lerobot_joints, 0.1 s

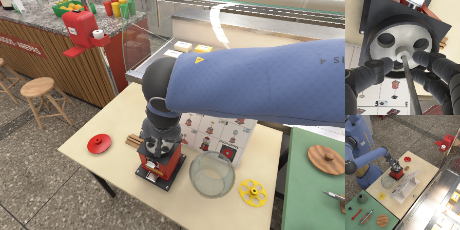R joints 122 40 -117 132 -58 -6 85, 666 -106 199, 35 20 -92, -9 98 18, 26, tips 0 -25 177, 15 24 178, -15 23 178. Torso joints 577. Base. Camera 328 -245 709, 65 18 -74, 24 -97 -2
{"j1.pos": 121.6, "j2.pos": 40.4, "j3.pos": -116.8, "j4.pos": 131.6, "j5.pos": -58.0, "j6.pos": -6.3, "j7.pos": 85.4, "grip.pos": 17, "thumb_x.pos": 0.0, "thumb_y.pos": -25.1, "thumb_z.pos": 176.8, "index_x.pos": 15.2, "index_y.pos": 23.9, "index_z.pos": 178.3, "middle_x.pos": -15.2, "middle_y.pos": 23.0, "middle_z.pos": 177.6, "t1.pos": 576.5, "forward.pos": 0.0, "left.pos": 0.0, "turn_left.pos": 0.0}

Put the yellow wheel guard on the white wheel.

{"j1.pos": 123.1, "j2.pos": 41.0, "j3.pos": -115.7, "j4.pos": 133.1, "j5.pos": -59.0, "j6.pos": -4.7, "j7.pos": 86.4, "grip.pos": 17, "thumb_x.pos": 0.0, "thumb_y.pos": -25.0, "thumb_z.pos": 176.9, "index_x.pos": 15.2, "index_y.pos": 24.2, "index_z.pos": 177.6, "middle_x.pos": -15.2, "middle_y.pos": 23.4, "middle_z.pos": 177.7, "t1.pos": 576.6, "forward.pos": -0.1, "left.pos": 0.1, "turn_left.pos": 0.0}
